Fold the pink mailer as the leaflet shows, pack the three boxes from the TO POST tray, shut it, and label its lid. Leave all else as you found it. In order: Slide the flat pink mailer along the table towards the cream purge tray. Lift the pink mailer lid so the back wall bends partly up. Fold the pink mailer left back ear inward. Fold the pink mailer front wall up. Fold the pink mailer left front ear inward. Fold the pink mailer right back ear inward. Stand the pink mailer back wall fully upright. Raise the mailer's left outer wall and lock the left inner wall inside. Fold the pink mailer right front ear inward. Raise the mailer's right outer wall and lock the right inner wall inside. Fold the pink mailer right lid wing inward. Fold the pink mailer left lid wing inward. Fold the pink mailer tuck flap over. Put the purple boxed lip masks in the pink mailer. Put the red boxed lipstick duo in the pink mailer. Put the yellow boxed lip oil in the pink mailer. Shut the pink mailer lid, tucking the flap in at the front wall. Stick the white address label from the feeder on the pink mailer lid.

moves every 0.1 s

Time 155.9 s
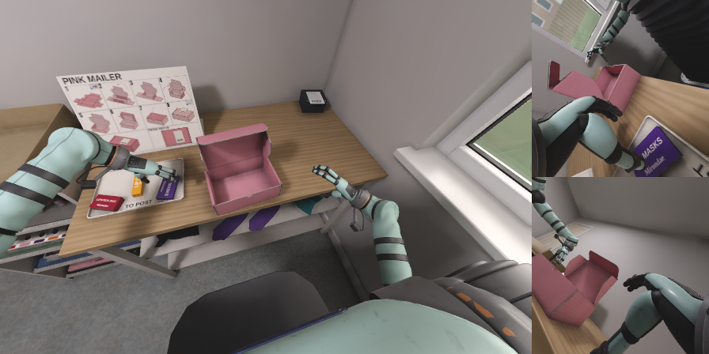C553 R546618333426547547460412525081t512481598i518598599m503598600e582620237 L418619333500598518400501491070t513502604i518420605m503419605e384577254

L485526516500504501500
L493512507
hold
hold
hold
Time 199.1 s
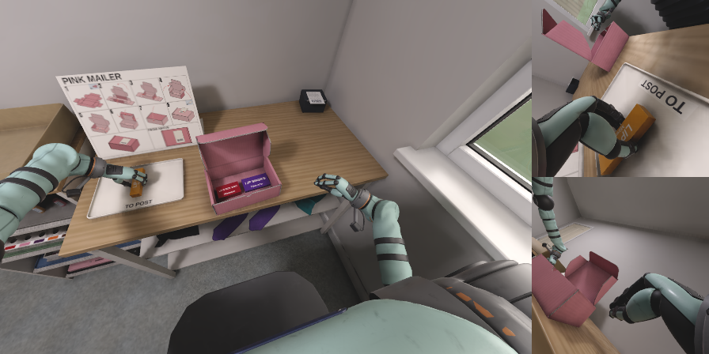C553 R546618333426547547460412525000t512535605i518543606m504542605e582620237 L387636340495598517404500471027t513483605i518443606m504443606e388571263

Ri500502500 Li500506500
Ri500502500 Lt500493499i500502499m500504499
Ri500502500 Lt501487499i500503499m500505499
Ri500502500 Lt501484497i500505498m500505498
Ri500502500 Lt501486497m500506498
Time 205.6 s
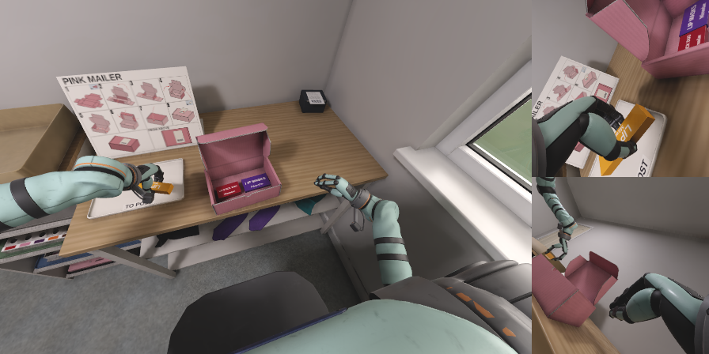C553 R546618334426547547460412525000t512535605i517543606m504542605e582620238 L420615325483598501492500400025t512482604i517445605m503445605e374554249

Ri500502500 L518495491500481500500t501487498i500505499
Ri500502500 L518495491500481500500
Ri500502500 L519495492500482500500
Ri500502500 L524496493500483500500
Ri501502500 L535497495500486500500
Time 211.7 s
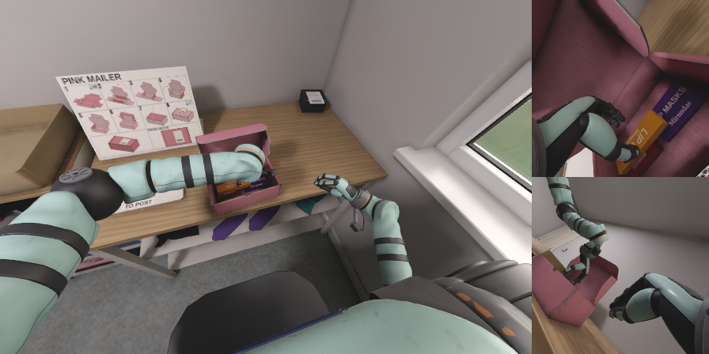C553 R546618333426547547460412525000t512535605i517543606m504542605e581620237 L478622339484598494535500406043t513488605i518434605m503433606e426566288

Ri500502500
Ri500502500
Ri500502500
Ri501502500 L500498498
Ri501502500
Ri500502500
Ri500502500
Ri500502500
Ri500502500
Ri500502500
Ri500502500
Ri500502500
Ri500502500
Ri500502500
Ri500502500
Ri500502500
Ri500502500
Ri501502500
Ri501502500
Ri500502500
Ri500502500
Ri500502500
Ri500502500
Ri500502500
Ri500502500
Ri500502500
Ri500502500
Ri500502500
Ri500502500
Ri500502500
Ri500502500
Ri500502500
Ri501502500
Ri501502500
Ri500502500
Ri500502500
Ri500502500
Ri500502500
Ri500502500
Ri500502500
Ri500502500
Ri500502500
Ri500502500
Ri500502500
Ri500502500
Ri500502500
Ri501502500
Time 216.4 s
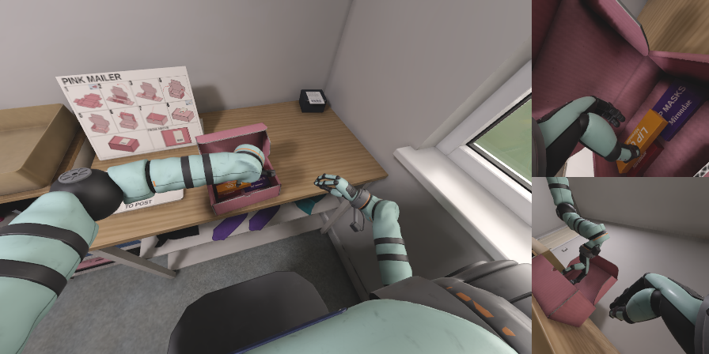C553 R546618333426547547460412525000t512535605i517543606m504542605e581620237 L478622339484598494535500406043t513488605i518434605m503433606e426566288

R489497498i501502500 L500491496t500505500i500494500m500495500
R470495496i500502500e493502496 L502477492t500511500i500489500m500489500
R457493494i500502500e496501494 L504465485500499497500t500513500i500486500m500487500
R454492493500501500500i500502500e497500495 L506458477500499491500
R454492493i500502500e498500498 L508454474499499488500
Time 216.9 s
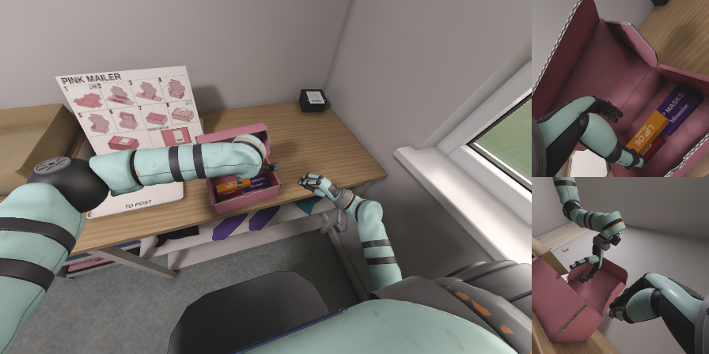C553 R530616331426547548460412526000t512535605i518543606m504542605e579621235 L480609333490599495536499407068t512501605i518420606m503421606e422559288

R454492493500501500500i500502500e500500502 L508452475498499488500
R454493493i500502500e497502505 L506451483495499490500
R454493494i500502500e496502509 L504448494491500493500
R455498497i500502500e493503512 L502446501489500495500
R457506501i500502500e488505515 L500446505489500495500
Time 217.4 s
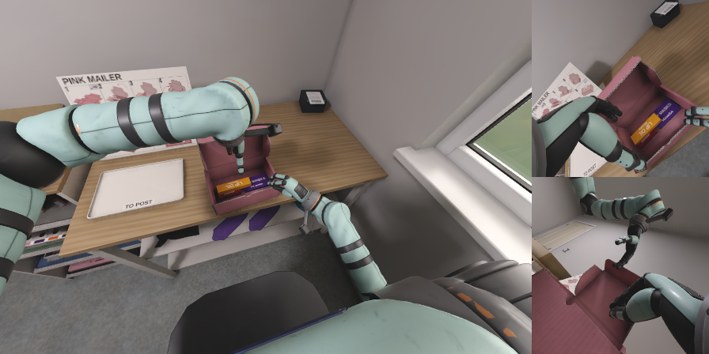C553 R504614329427547549461412526000t512535605i517543606m504542605e577622238 L484582326506598483536482408071t512502605i518419606m503419606e418542289

R467511502500500500500i500502500e491504514 L495458516489500496500
R485510500i500502500e498501507 L488479533491500497500
R497509499i500502500e501500502 L483494544492500497500
R500509499i500502500 L481502548493500497500
R500506499i501502500e500500500 L482512543493500497500
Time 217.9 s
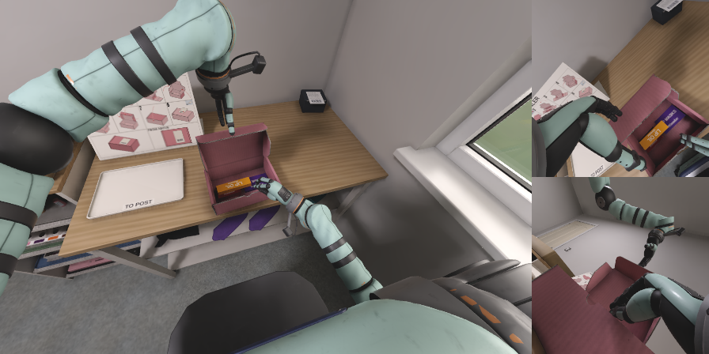C553 R496619330426547549461412526000t512536605i517543606m504542605e574623241 L477570345513593465533463413071t512502605i518419606m503419606e425539291

R500503499i501501499e501500501 L485525533490500496500
Ri500501499e499501501 L491530518491500497500
Ri500501499 L498525501
Ri500501499 L503514489502499501500
Rt500499500i500501499 L505505482505499502500
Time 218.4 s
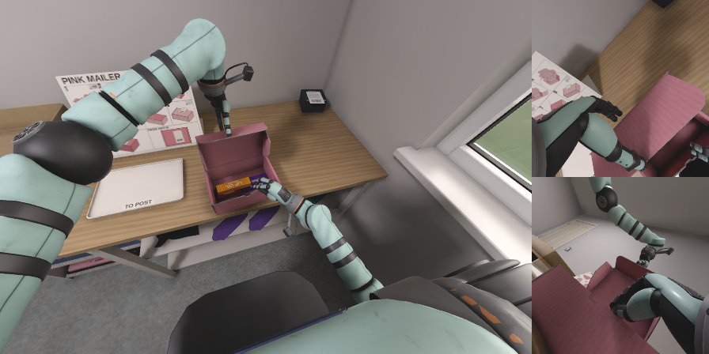C553 R496620329427547549461412526000t512539604i518545606m504543606e575623241 L474582352517588456532453418071t512502605i518419606m503419606e431546292

Ri500501499 L507502479507500502500
Ri500501499 L508503479508500503500
Ri500501499 L507504480508500503500
Ri501501499 L507506479507500503500
Ri501501499 L508507479507500503500
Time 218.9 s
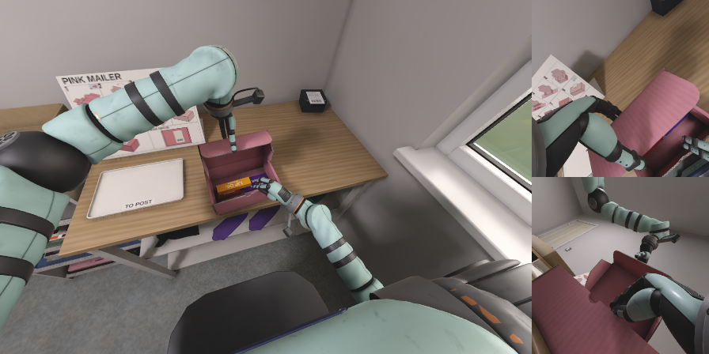C553 R496620330427547549461412526000t512539604i518545606m504543606e575623242 L478585341512595470534467412071t512502605i518418605m503418605e422549290

Rt500498499i500501499 L508510478508500503500i500501500
Ri500501499 L507513479508500503500m501501500
Rt500499499i500501499 L507514480507500503500
Rt500500499i500500499 L506511484505500502500
Ri500500499 Li500501500
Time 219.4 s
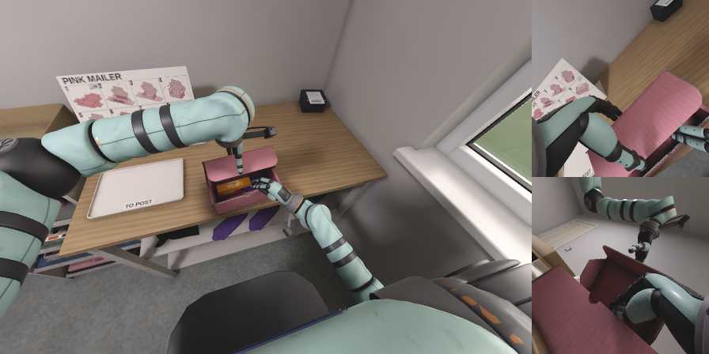C553 R496620330427547549461412526000t512539602i518545606m504543606e575623242 L482592331506599484536483408071t512502605i518418605m504419605e418551289

Rt500499500i500500499
Ri500500499 Li500501500
Ri500501499 Li500501500
R500498500i500501499
R500490500i501501499
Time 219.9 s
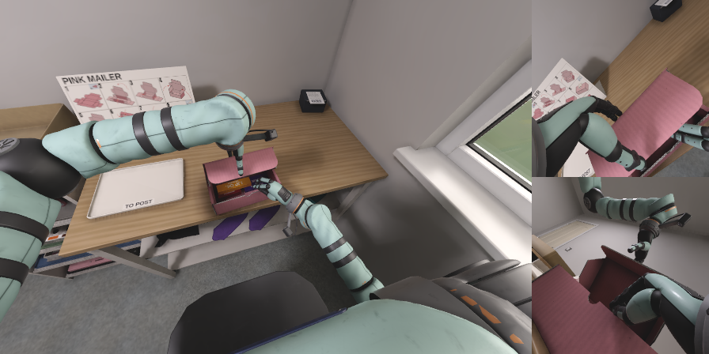C553 R496619330427547549461412526000t512538603i518544606m504543606e575622242 L482592331506598484536483408071t512502605i518419605m504419605e419551289

R510487496i501501499 L501504497503500501500
R526490489i501502499 L503511492509500503500m499501500
R536493485i500502500 L504515489513500505500e502512499
R539493483m500498499 L503514491516500506500
R539494484 L502515495517501507500
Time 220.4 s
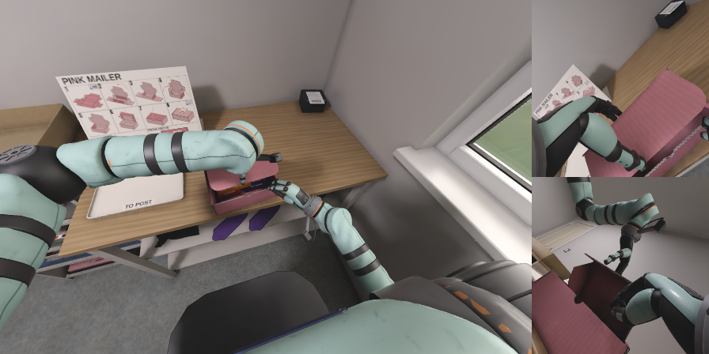C553 R510615324427547549461412526000t512537603i519545606m504542605e585619234 L483598329499600503537503407071t512502605i518419605m503419605e419554289

R539495485 L501517498516500506500
R530496489i500499499 L499518500514500505500i500501501
R513498495 L497518503511500504500
L496518507507500503500t501500500m501501500
R499499499500501500500 L495518510
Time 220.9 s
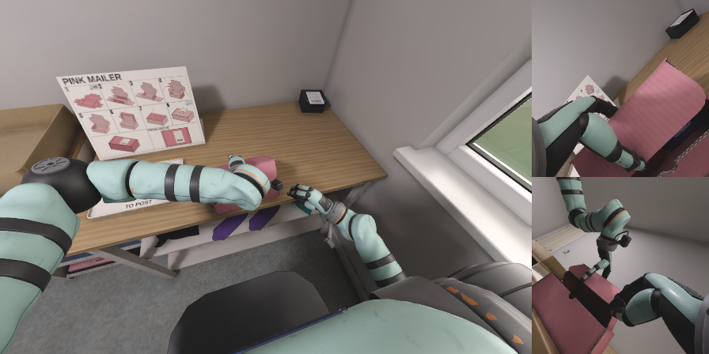C553 R523614320427547549461412526000t512537603i519545605m504542605e590615227 L482608331490596525535527410071t512503605i518419606m503419605e421561288

Ri499499500 L496517506500500500500t501494501i500503500m500502500
L499516499499500499500t500492501m500502500
Rt499502500 L501512494495500498500
L501505494488500495500
Ri500498499 L501500495483500493500t500497501i500503501
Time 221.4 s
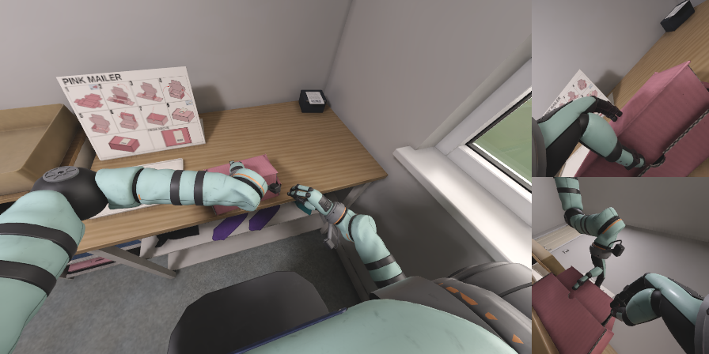C553 R523614320427547549461412527000t512537603i518545605m504542605e589615226 L482615331493598517536519408068t513500605i518420605m504419605e421565288

Rt499502499 L501498494482500493500
L501498494482500493500t500497500m500504500
L502498493482500493500t500494500i500506500m500505500
L502500494485500494500t500493500
L501503495490500495500t500494500i500506500
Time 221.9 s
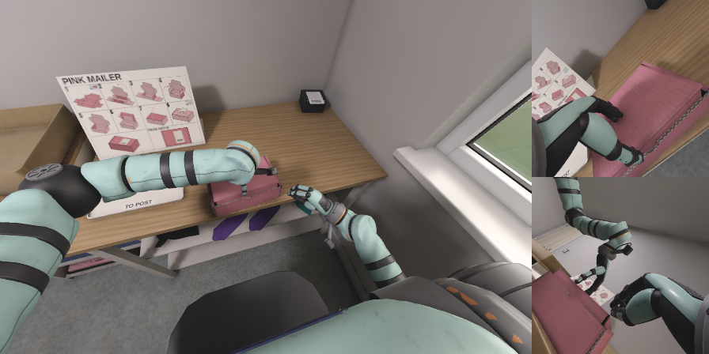C553 R523614320427547549461412527000t512537603i519544605m504542605e589615226 L484615328505599485536484408059t513494606i518423606m504422605e419563287

L500505496493500497500t500508499i500495500m500497501
Ri499498499 L500505496494500498500i500494499m500496500
L500504497496500498500i500493499
Li500495499m500498500
Ri500498500 L499497499
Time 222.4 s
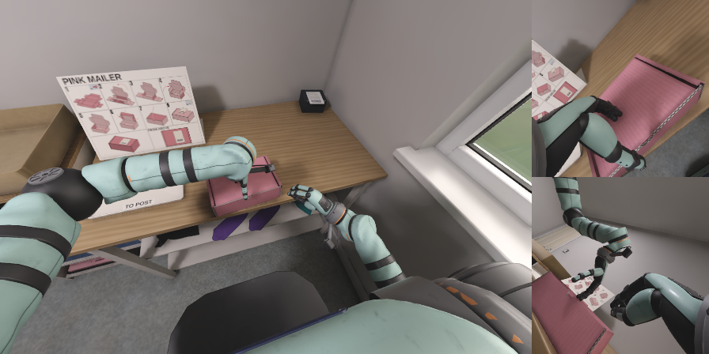C553 R523614320427547549461412527000t511537603i518544605m504542605e589615226 L484617326510597477535475410070t513502605i518419605m503419605e419565287

L499490499i500496499
L500477499i500501500
L500464499
L500466499i500503501
L500482498
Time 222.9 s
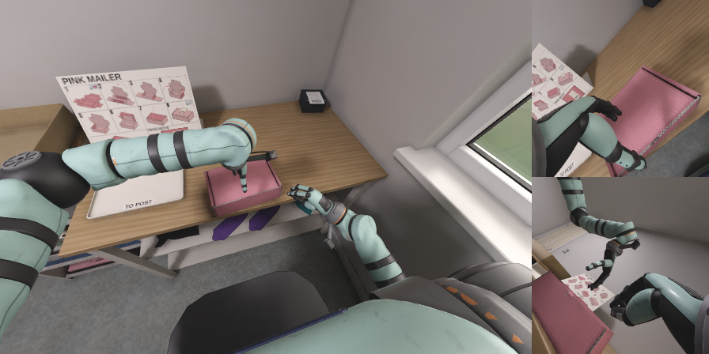C553 R523614320427547549461412527000t511537603i518544605m504542605e589615226 L485605326510597477535475410071t513502605i518418605m504418605e418556288

Li500501500
hold
hold
hold
R501477500499506499500e517492503 L480496490505505501500t500498500i500503500m500503500
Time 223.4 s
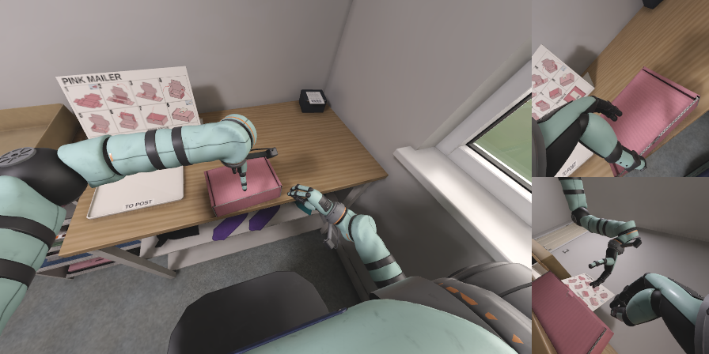C553 R523614320427547549461412527000t511537603i518544605m504542605e590615226 L485604326509597476535474410071t513502605i518419605m504418605e418555288

R504458503497512498500t499496500i500503500m500504500 L462492481510511501500t500496500i500505500m500505500
R512464508497513499500t499486501i500511500m500511500 L459491479511512501500i500505500
R522478515498513500500t499480501i500516501m500514501e545469523 L463493482510511501500t500496500i500505500m500505500
R529487522498513500500i500514500m500515500e553456533 L463494483509511502500t500497500i500505500m500505500
R536493527498513499500t501490500m500510500e542458530 L460493481510512502500t500497500i500505500m500505500
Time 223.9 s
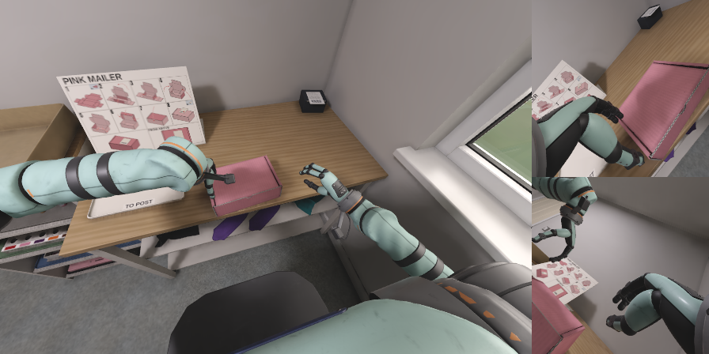C553 R533600328441552562467415540024t510520604i518558606m504555606e615598238 L464601317504600494515494401059t513497605i518426605m504425605e394557274

R540497530498514499500 L457492479511512502500t500497500i500505500m500505500
R540499530498514499500t501499500 L455492478512512502500t500497500i500505500m500505500
R535499526498513499500t501500500 L459493480511511501500t500497500i500505500m500505500
R527499519498510498500 L470495485507509501500t500497500i500505500m500505500
R521500514499507499500 L479496490505506501500t500497500i500505500m500505500
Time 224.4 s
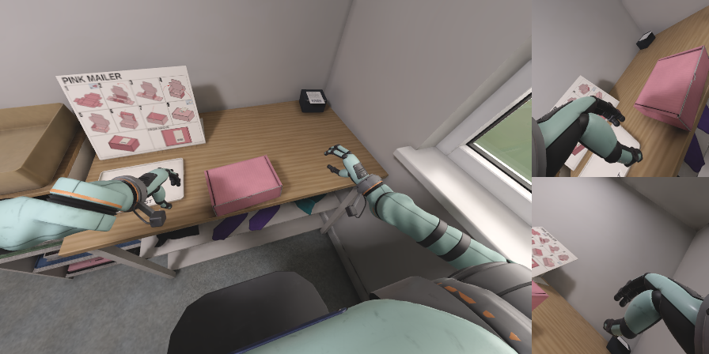C553 R552599343457556571475417550032t512517604i518561605m504561605e625584246 L443597307503599514493514401047t513493605i517434605m504433605e373556245

R519500513499506499500 L483496492505505500500t500496500i500505500m500505500e489498467
R518499513499507499500t501501501 L485496491505506500500t500496500i500505500m500505500e494529462
R523499517498509499500 L486497492503504501500t500496500i500505500m500505500e500543469
R532499524498511499500t501501500 L491499496t500495500i500505500m500505500e501525485
R538498529498513499500 Lt500495500i500505500m500505500
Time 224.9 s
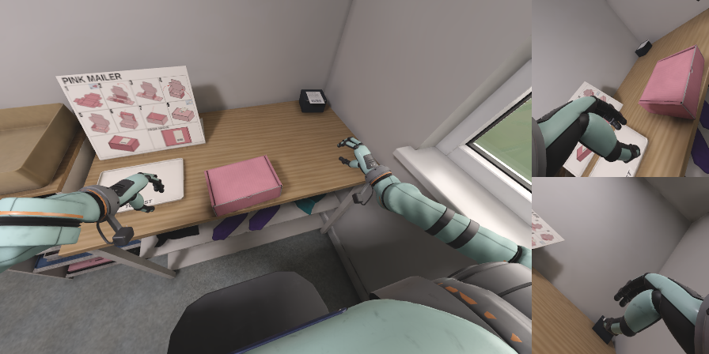C553 R565599353468558575482419556031t513518605i518561605m504561605e627579251 L435596304503598521485521403034t513488605i517441605m504440605e370567229

R541499531497514499500e504485517 Lt500495500i500505500m500505500
R542500531497514499500 Lt500495500i500505500m500505500
R541498530497514499500 L500499499t500494500i500505500m500505500
R540498529497514498500 Lt500494500i500505500m500505500
R539498530497514498500 Lt500494500i500505500m500505500
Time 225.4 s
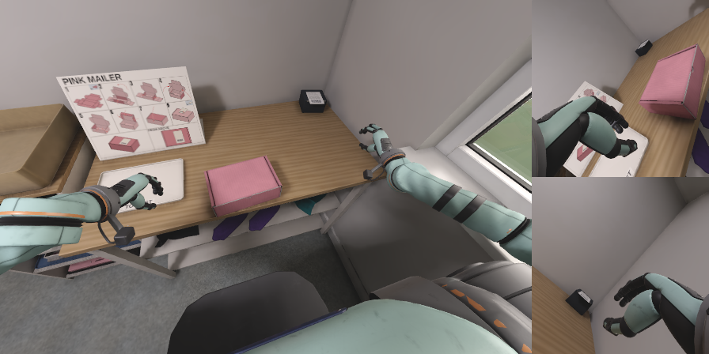C553 R588600371489563577496423563030t513518604i518561605m504561605e629571261 L435596304503598521486521403019t513480605i517449605m504448606e370567229

R540498531497514499500e497492523 Lt500494500i500505500m500506500
R540498531497514499500e495495523 Lt500494500i500506500m500506500
R540499530497513498500 Lt500494500i500506500m500506500
R540498530497513498500 Lt500494500i500505500m500505500
R540498530497514499500 Lt500494499
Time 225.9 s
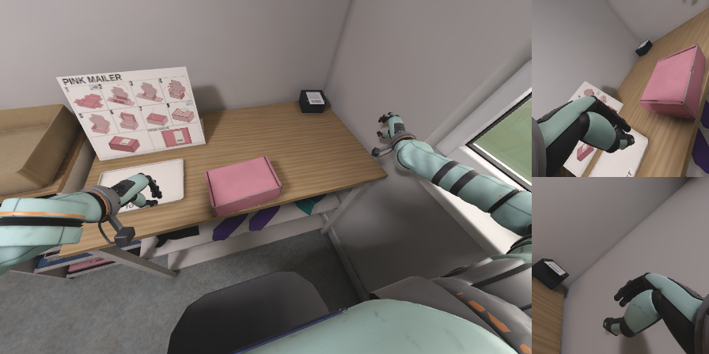C553 R611600389509567573511426567030t513518604i518561605m504561605e626567273 L435596304503598521486521403003t513471605i517456606m504456606e370567229

R539498531497514499500 Lt499494499
R528498522498510499500 Lt499494500
R511498508499505499500 Lt500495500
R508501503m498509502 Lt500498499i500501499m500501499
Rm498511503 Lt501497498i500502499
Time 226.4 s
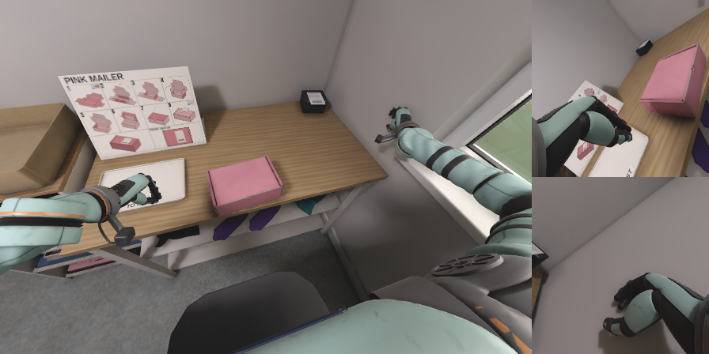C553 R623599398521569569519428566026t513518604i518561605m505552603e624567282 L435596304503598521486521403000t512466605i517458605m504458606e372567230

Rm497514503
Rm497516504 Lt501494498i500502499m500501499
Rm496517504 Lt501494499m500501500
Rm496519504 L505498501
Rm495520504 L507498501
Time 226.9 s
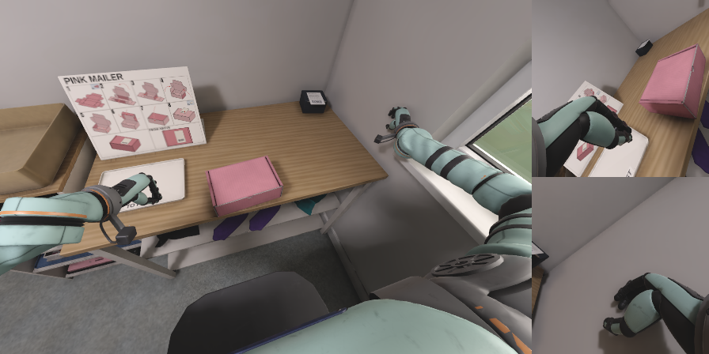C553 R623600398521569569518427566026t513518604i518561605m505553603e623568283 L436596305503598521486521403000t512467605i518460605m504459605e372567230

Rm496521503 L506498501
Rm495523503 Lt501496498i501500500
Rm495524503 Li500499500
Rm494525503
Rm494525503 Lt501495499i499500500
Rm493526502 Li500500499
Rm493527502 B502497507
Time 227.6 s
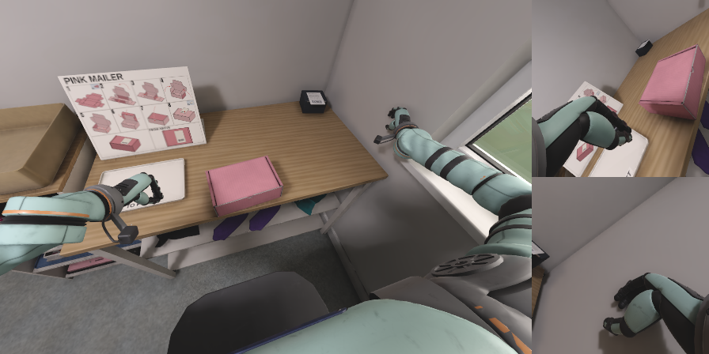C553 R622600398521569569518427566028t513518604i518561605m504556604e623568282 L437596305503598521486521403000t512467605i517460605m504459605e372568231

Rm492528501 B507490521
Lt501496498 B513483538
R507505505 B518477551
Rm500500501 B521473560
Rm505484500 Lt500496499 B523472565
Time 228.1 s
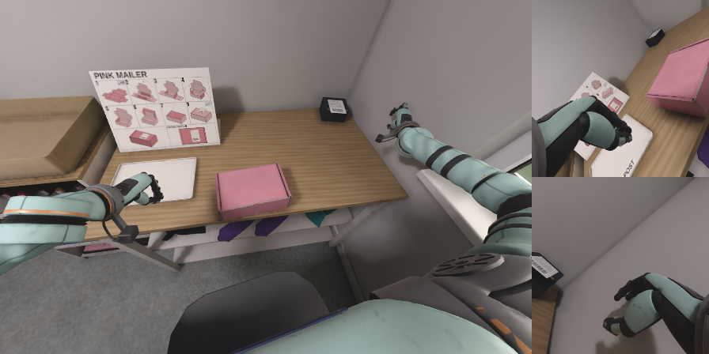C553 R623601399521569569520428567041t513518604i518561605m497582606e621568283 L436596305503598520486521403000t512467604i518460605m504459605e370568231

Rm506480499 Li500499500 B523473564
B520476556
Rm502493499 B515480545
Rm501497500 B510487530
B504494513
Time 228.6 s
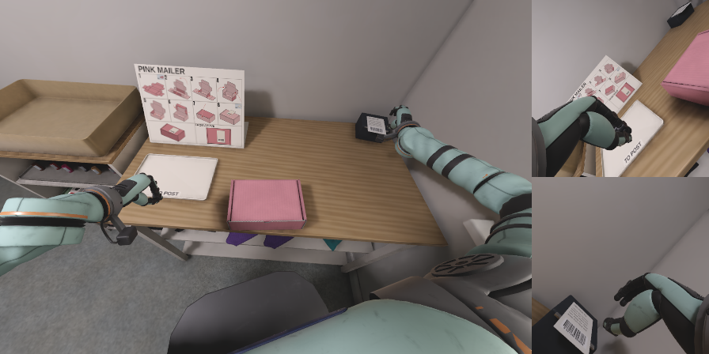C554 R623601398521570569520428567031t513518604i518561605m503562605e621567281 L436596304503598520486520403000t511467604i518460605m504459605e370567229

hold
hold
Li501499500
hold
hold
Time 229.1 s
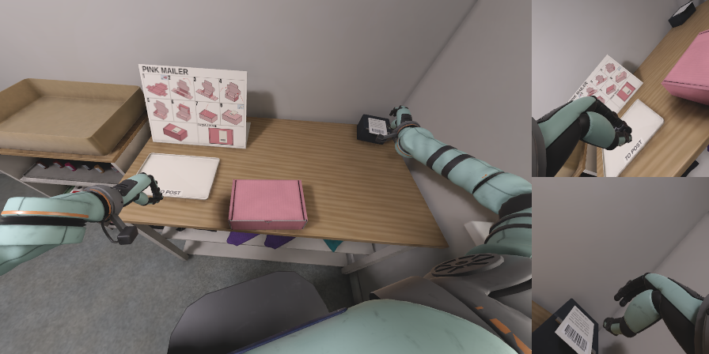C553 R624600399521569569520428567030t513518604i518561605m504561605e622567283 L436596305503598521486521403000t512467604i518460605m504459605e371568231

hold
hold
hold
hold
hold
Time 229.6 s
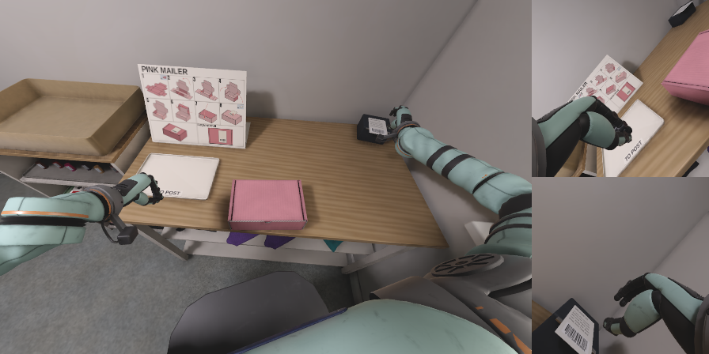C553 R623600399521570569520428567030t513518604i518561605m504561605e622567282 L436596305503598521486521403000t512467604i518460605m504459605e370568231

hold
hold
Li500499500
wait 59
Lt500497498
hold
hold
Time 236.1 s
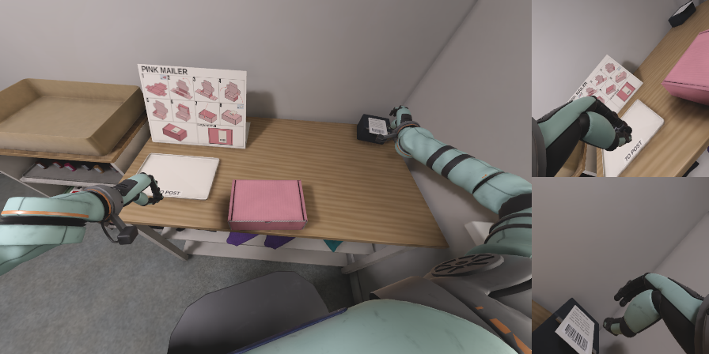C553 R623600399521570569520428567030t513518604i518561605m504561605e622567282 L436596305503598520486521403000t511468604i518460605m504459605e370568230

R500507500
R500517501 Lt501496499
R500520502
R500519503
R501519502
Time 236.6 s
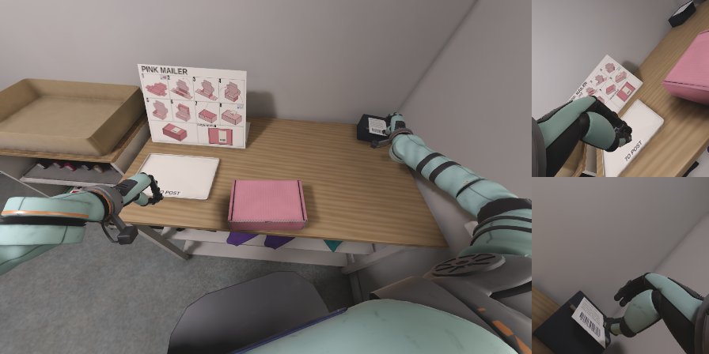C553 R624609400521570569520428567030t513518604i518561605m504561605e618575284 L436596305503598520486521403000t512468604i518461605m504459605e370568230

R501520501
R500519502
R500518504501499500500
R503513509
R504507513500500500500
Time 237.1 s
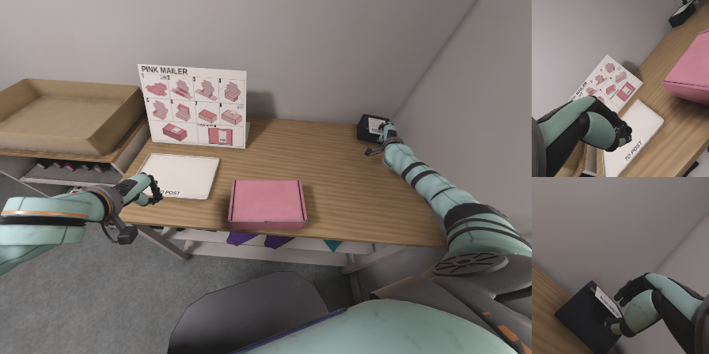C553 R625620403520569569519428566030t513518604i518561605m504561605e611585287 L436596305503598520486521403000t512468604i518461605m504459605e370568230

R502502508
hold
hold
hold
hold
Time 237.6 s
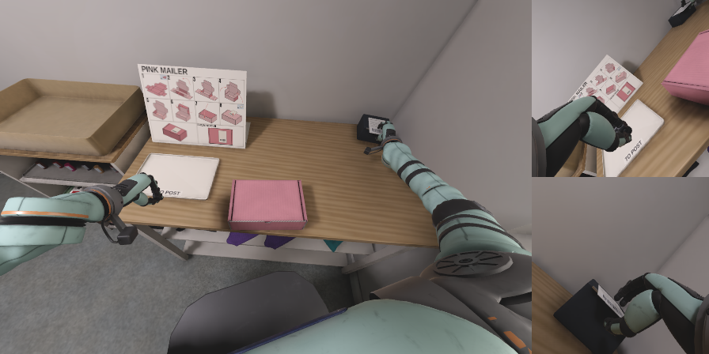C553 R626621405520569569519428567030t513518604i518561605m504561605e608586289 L436596304503598521486521403000t512467604i518460605m504459605e370568230

R499498500
L499499499
L497499498
L496499497
hold
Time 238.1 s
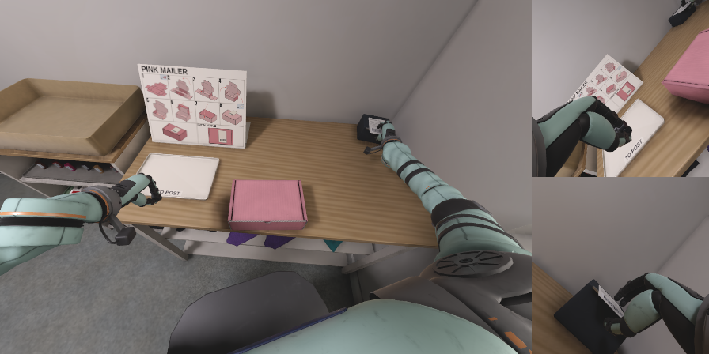C553 R625621406520569569519428567030t513518604i518561605m504561605e608586289 L435596304503598520486521403000t512467604i518460605m504459605e370567229

hold
hold
Rt500501500i499498500m500498500
Rt500504500i499495500m500495500
hold
Rt500504500i500495500m500495500 Li500499500
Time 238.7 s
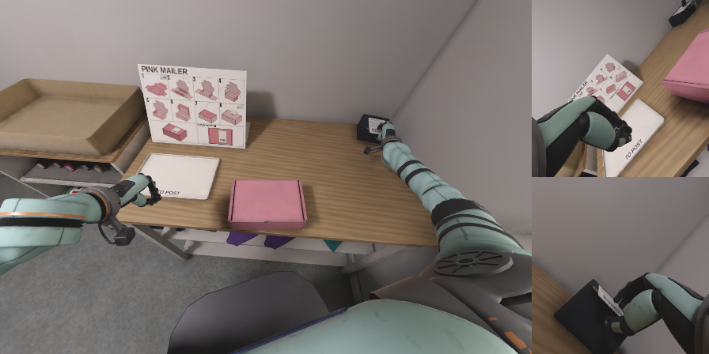C553 R625621406520569569519428567023t513521604i517557605m504557605e608586289 L435596304503598520486521403000t512467604i518460605m504459605e370567229

Rt500503500i500495500m500495500
Rt500503500i500495500m500495500
Rt500504500i500495500m500495500
Ri500495500m500495500
Rt499504500i500495500m500495500
